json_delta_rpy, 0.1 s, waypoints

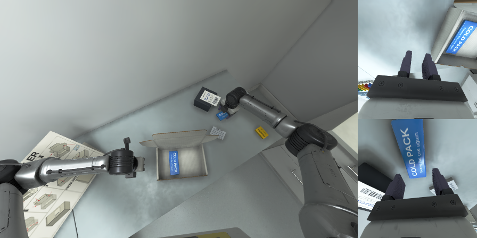R 557 -332 59, -1 0 -100, -90 -44 1, 65. L 283 179 153, 0 0 -100, -1 -100 0, 27. Base. Head -6 66. Camera 219 -6 789, 40 -4 -91, -11 -99 0

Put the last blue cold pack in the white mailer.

{"right": {"position": {"x": 4.4, "y": -5.7, "z": -10.2}, "rotation": {"roll": -0.1, "pitch": -0.3, "yaw": 0.3}}, "left": {"position": {"x": -0.1, "y": -0.7, "z": 0.9}}, "head": {"pan": 0.1, "tilt": -0.1}}
